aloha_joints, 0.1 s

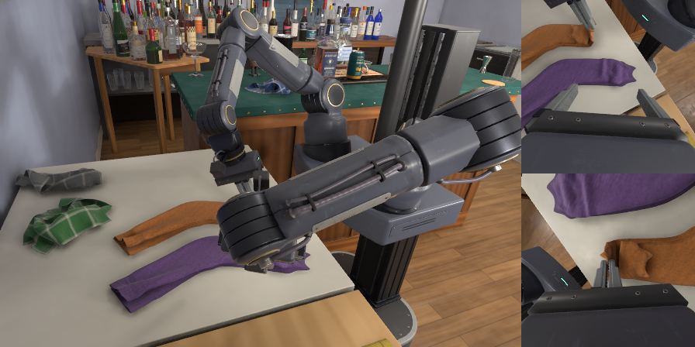R joints -8 56 29 88 -23 64 -10, 408 52 833, -32 20 -92, 78 -49 -38, 3. L joints 38 49 38 71 -14 92 -122, 472 265 879, -38 -55 -74, -83 56 0, 110. Torso joints 444. Base. Camera 685 681 1301, -37 -79 -49, -91 40 4
[0.663, 0.854, 0.656, 1.237, -0.246, 1.611, -2.135, 1.00, -0.136, 0.971, 0.509, 1.535, -0.410, 1.113, -0.180, 0.03, 0.444, 0.000, 0.000, 0.000]

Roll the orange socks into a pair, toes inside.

[0.663, 0.854, 0.656, 1.237, -0.246, 1.611, -2.135, 1.00, -0.066, 1.023, 0.544, 1.448, -0.345, 1.205, -0.268, 0.04, 0.444, 0.000, 0.000, 0.000]
